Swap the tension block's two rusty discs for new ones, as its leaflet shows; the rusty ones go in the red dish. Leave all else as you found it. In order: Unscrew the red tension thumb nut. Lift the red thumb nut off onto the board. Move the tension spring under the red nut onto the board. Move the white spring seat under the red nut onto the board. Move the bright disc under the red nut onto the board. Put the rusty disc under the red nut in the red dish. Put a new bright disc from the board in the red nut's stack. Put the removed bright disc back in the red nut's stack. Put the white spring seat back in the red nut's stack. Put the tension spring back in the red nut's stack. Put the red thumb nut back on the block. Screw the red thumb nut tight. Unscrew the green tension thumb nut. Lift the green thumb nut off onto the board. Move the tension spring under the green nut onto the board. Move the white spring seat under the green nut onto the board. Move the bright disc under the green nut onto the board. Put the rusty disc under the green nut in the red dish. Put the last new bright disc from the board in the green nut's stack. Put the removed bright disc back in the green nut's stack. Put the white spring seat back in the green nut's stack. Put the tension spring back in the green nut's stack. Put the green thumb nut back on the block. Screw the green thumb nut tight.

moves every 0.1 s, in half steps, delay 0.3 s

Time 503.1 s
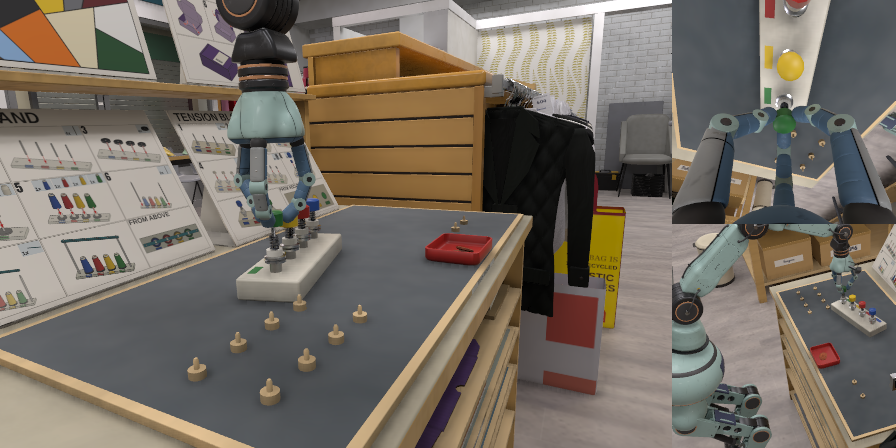C512 R479527397500600501580501440021t500482646i517509646m484509646e554433363

hold
R500502500499550501500
R500504500499600501500
R500504500499618499500
R500504500499620499500
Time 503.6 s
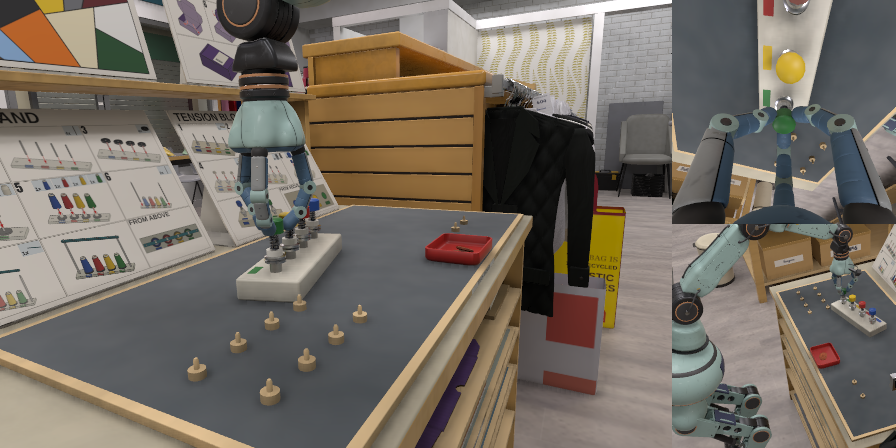C512 R479529397500600500577501436021t500482646i516509646m484509646e553434363

R500504500500622500500
R500502500500620500500
R500504500497620500500
R500504500497622500500
R500502500499622499500
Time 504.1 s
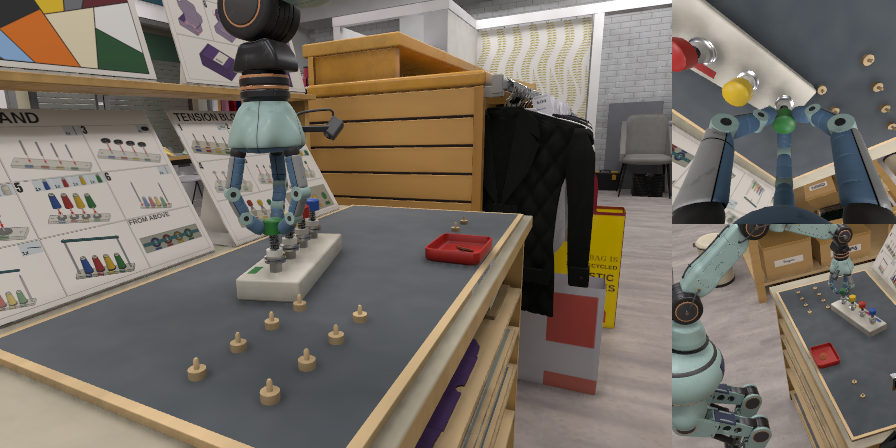C512 R479529397499600501478500402021t500482646i517509646m484509646e553434363

R500504500500618500500
R500504500500620500500
R500502500499620499500
R500504500499620499500
R500504500500620500500
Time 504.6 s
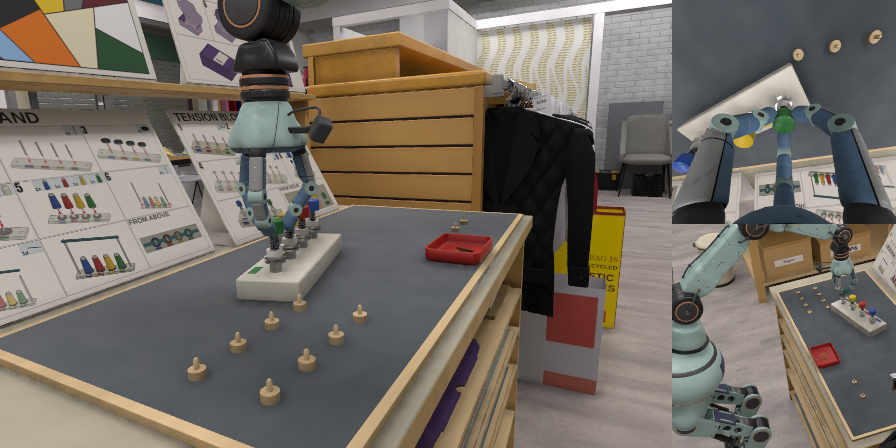C512 R479529397499600500403499477021t500482646i517509646m484510646e553434363

R500502500500622500500
R500504500499620501500
R500504500499622501500
R501502501499622499500
R500502500499620499500
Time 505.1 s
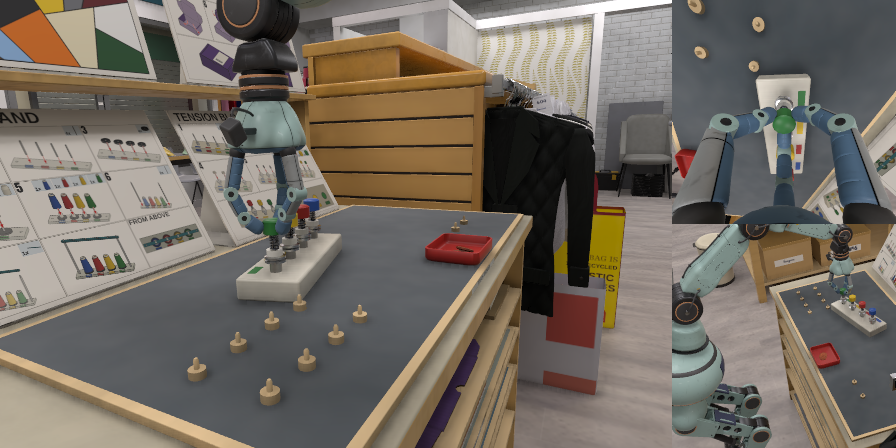C512 R479529397500600500437499578021t500482646i517509646m484509646e553434363

R500504500500622500500
R500504500500620500500i489496495
R500502500497620500500
R500502500497622500500
R500504500500620500500
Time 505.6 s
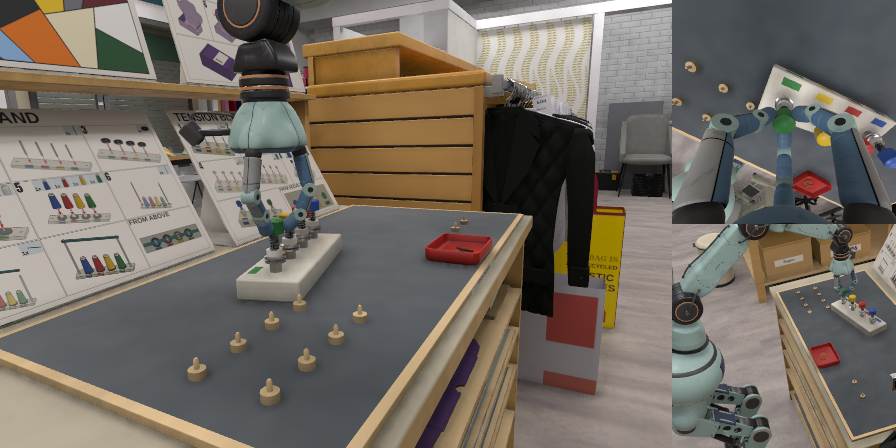C512 R479529397499600501543500590021t500482646i517509646m484509646e553434363

R500504500500620500500
R500502500499612499500t500505498i492497497m507495497
R500502500499572499500t500502499i497499499m502498499
R500502500500526500500t500499500i501500500m499501500
Rt500497500i502501500m498501500
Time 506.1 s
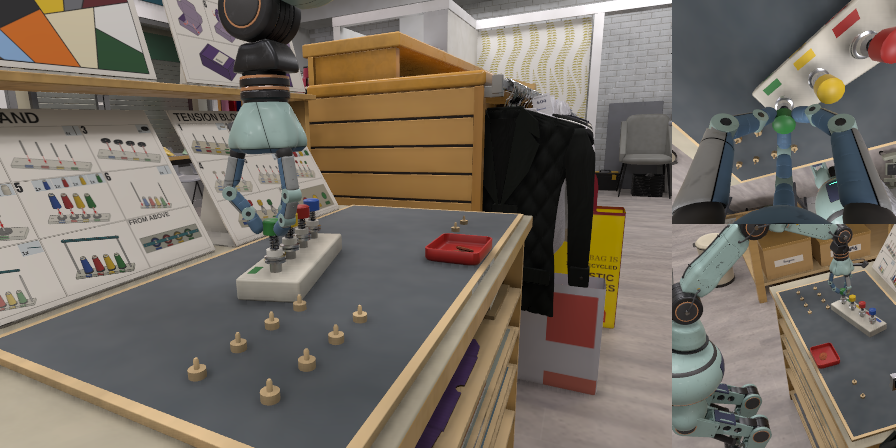C512 R479529397499600500600501502021t500482646i517509645m484509646e553434364

hold
R500502500i501501500
R500500500500492500500
R500498500500452500500t500499500m499501500
R500498500500406500500
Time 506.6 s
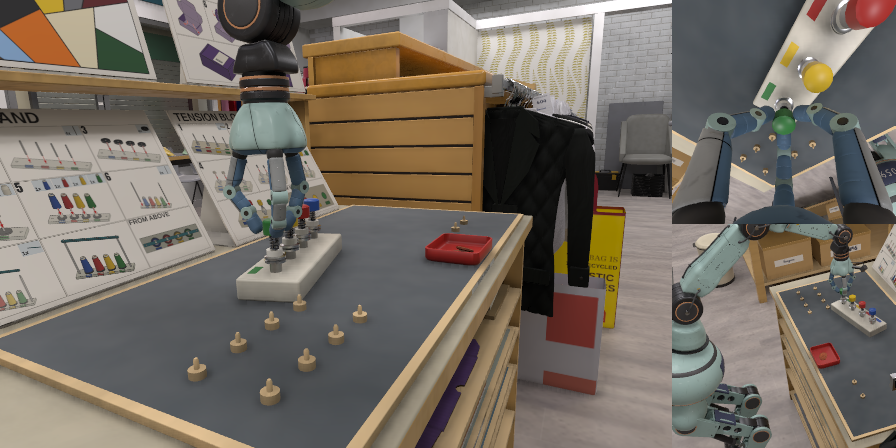C512 R479530397499600500598501481026t500479646i519510646m482510646e553434364

R500500500500384500500t500499500i501501500m498501500
R500500500500380500500t500499501i501501501
R500500500501382501500
R500500500501382501500
R500500500500382500500
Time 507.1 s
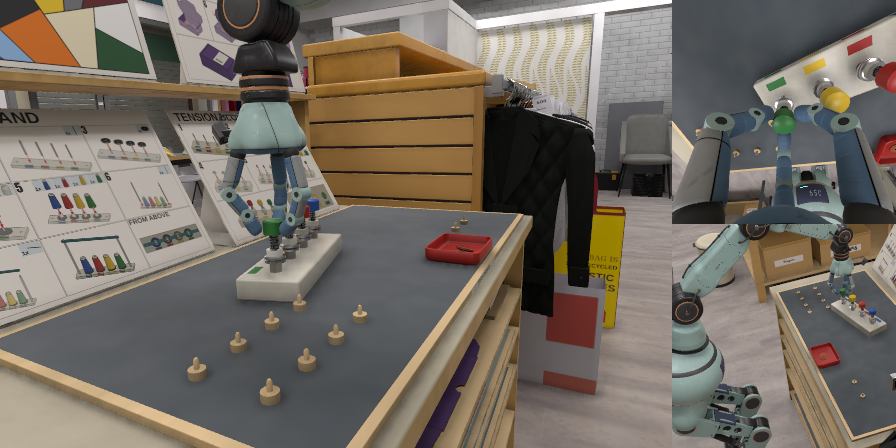C512 R479530397500600500587500549029t500478646i519511646m480511646e553434364

R500500500500380500500
R500500500501382501500
R500500500501380501500
R500500500501382499500
R500500500501380499500
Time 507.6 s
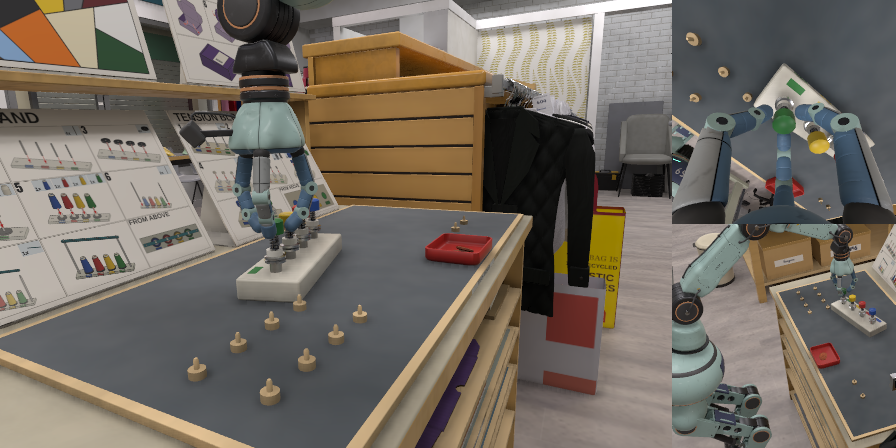C512 R479530397500600500495500600030t500477647i520512647m480512646e553434364

R500500500500382500500
R500500500500380500500
R500500500500380500500
R500500500500382500500
R500500500501382501500
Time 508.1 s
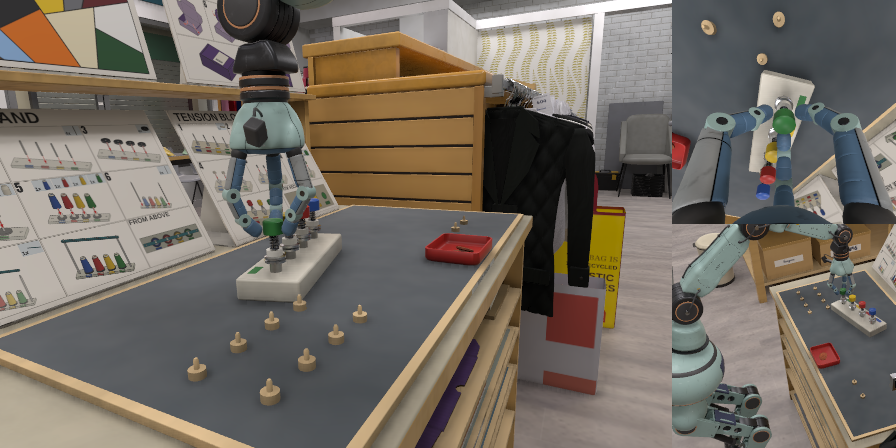C512 R479529397500600500408500539030t500477647i520512647m480512646e553434364

R500500500501380501500t500506500i495497500m504498501
R500500500501382499500
R500500500501388499500t500506500i495497500m504498500
R499500501500430500500t500501500i495497500m505497500
R499500501500474500500t500504498i496498498m505497498
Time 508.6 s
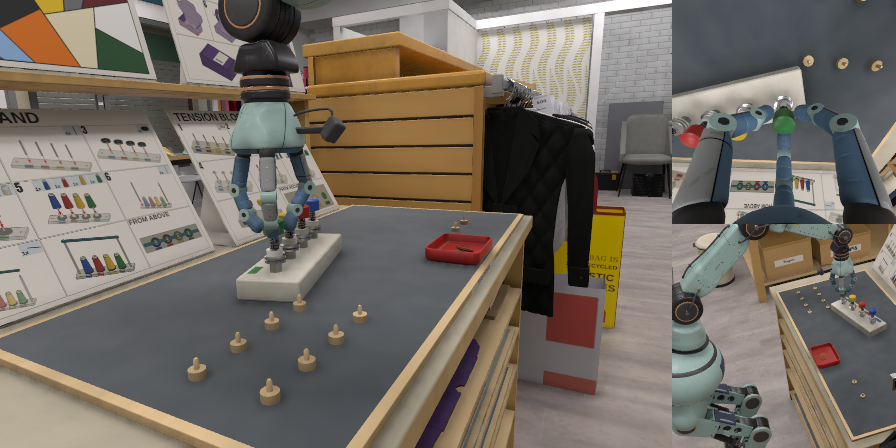C512 R479529397499600500425500434026t500480647i518510647m481511647e553434364

Rt500508496i492495495m508495495
Rt500511495i488493493m512493493
R500500500500510500500
R500500500500550500500
R499500499500594500500
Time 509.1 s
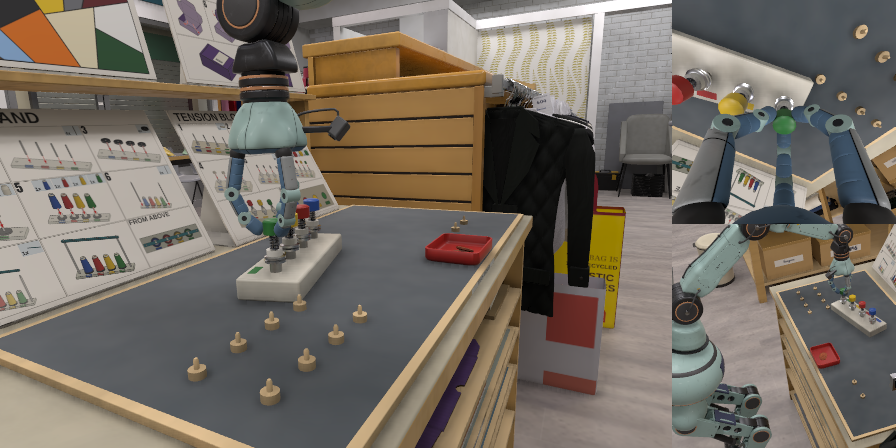C512 R479530397500600500459500409021t500482647i516509647m484509647e553434364

R499500499500614500500m510492495
R500498500499620501500
R500498500499620501500
R499500501500620500500
R499500501500620500500i487496494
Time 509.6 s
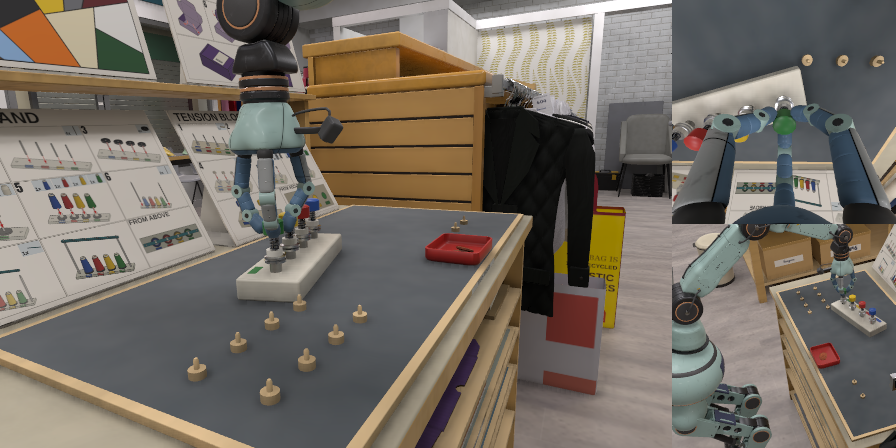C512 R479530397500600500410500456021t500482647i516508647m484510646e553434364

R499500501500618500500
R499500501499620499500
R499500501499620501500
R501500501499618501500
R501498501500620500500
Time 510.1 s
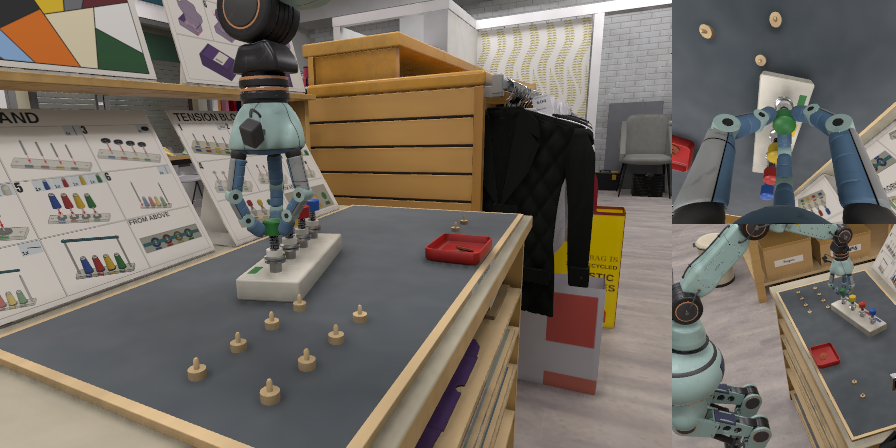C512 R479530397500600500422500562020t500482647i516508647m484510647e553434363

R500500503499620499500
R501500501500620500500
R501500501500620500500
R501500501500620500500
R501500501500622500500m509492495
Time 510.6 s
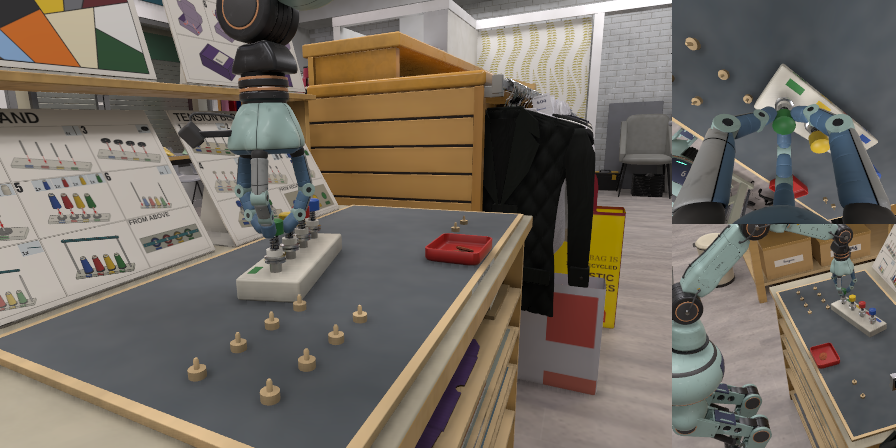C512 R479530397500600500522500598020t500482647i516508646m484509647e553434364

R501500501500618500500
R503500500499618499500
R501500499499612499500t500507497i491497496m507494496
R501500499500572500500t500503499i497499499m503498499
Rt500499500i501500500m499501500
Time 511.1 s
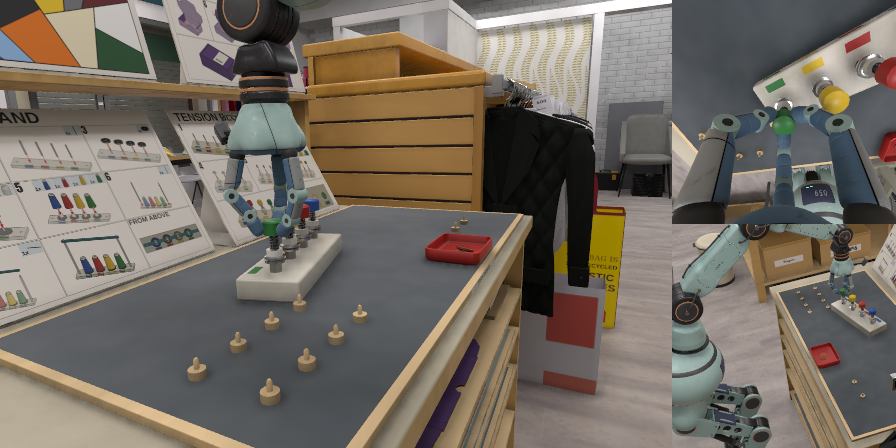C512 R479530397500600500597500523020t500482647i516508646m484509647e553434364

Rt500497500i503502500m497502500
R500500500t500496500i504503500m496502500
hold
hold
hold
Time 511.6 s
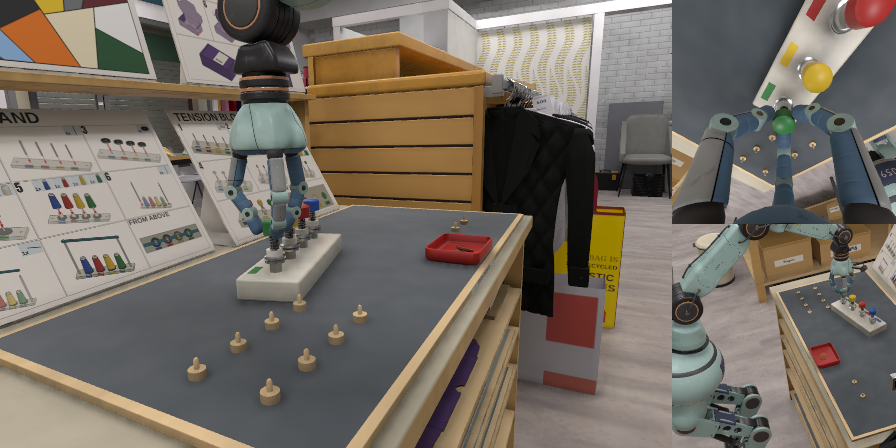C512 R479530397500600500598500480026t500479647i518509647m482511647e553434364

R500500500500492500500i500501500
R500500500500450500500
R500500500500406500500
R500500500500386500500m501500500
R500500500500382500500
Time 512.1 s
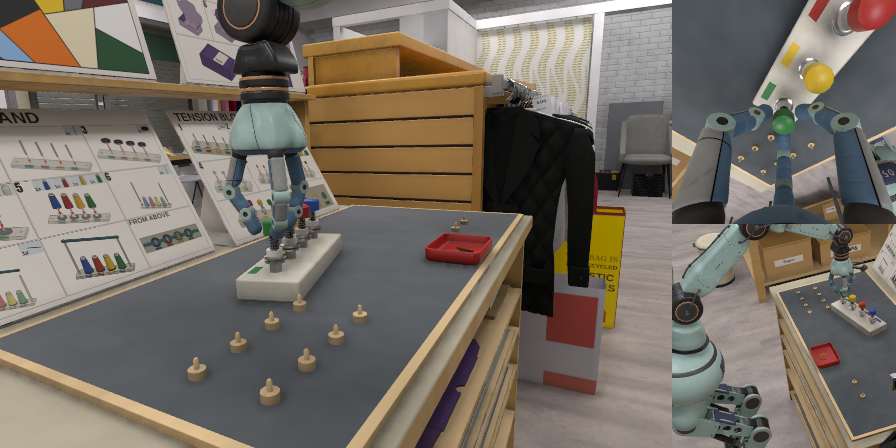C512 R479530397500600500599500488031t500477647i521511647m479512647e553434364

R500500500501380501500
R500500500501382501500
R500500500500382500500
R500500500500380500500
R500500500500382500500
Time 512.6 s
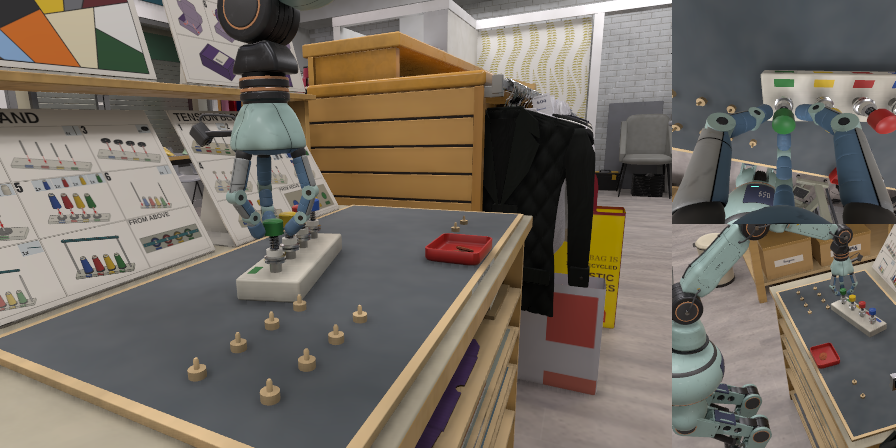C512 R479530397499600500558500581031t500477647i520512647m480512647e553434364

R500498500500380500500
R500500500500380500500
R500500500501380501500
R500500500501380501500
R500500500500382500500
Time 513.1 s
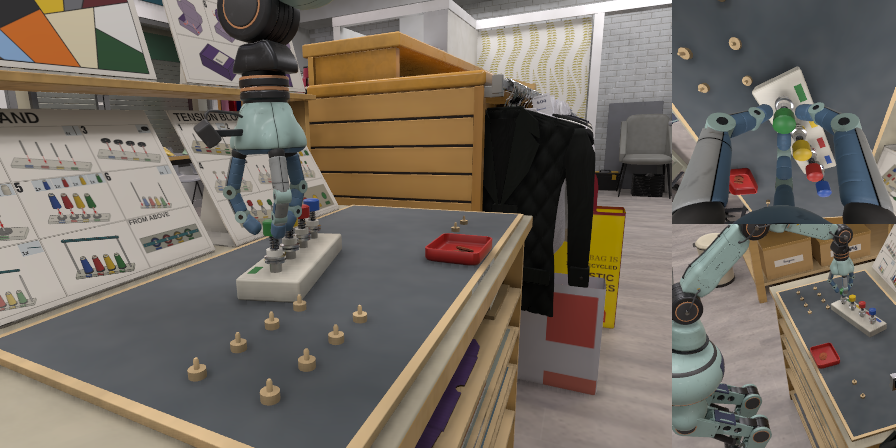C512 R479530397500600500452500588031t500477647i520512647m480512647e553434364

R500500500501380499500
R500500500503380500500
R500500500500382500500
R500500500500382500500
R499500501500380500500
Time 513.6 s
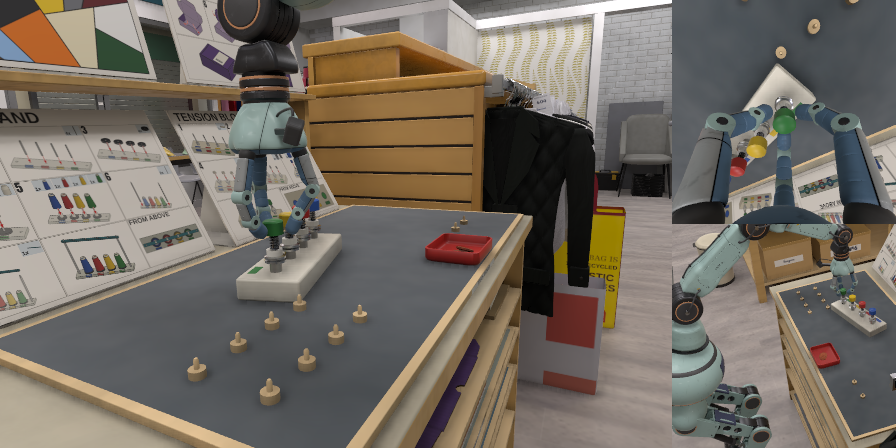C512 R479530397500600500400500494031t500477647i520512647m480512647e553434364

R500500500501380501500
R500500500501382501500
R500500500503380500500
R500500500501380499500
R500500500500382500500t500507500i495497500m505497500
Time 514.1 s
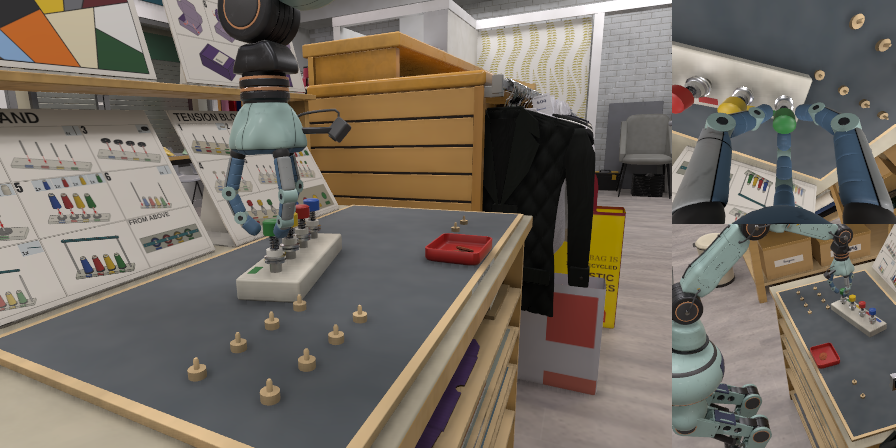C512 R479530397499600500461500408031t500477647i520512647m480512647e553434364

R500500500500382500500
R500500500501390501500t500507500i495497500m505497500
R501500499501430501500t500502499i495497499m501499499
R501500499500474500500t500505497i495497497m506497497
Rt500509496i492495496m510495495
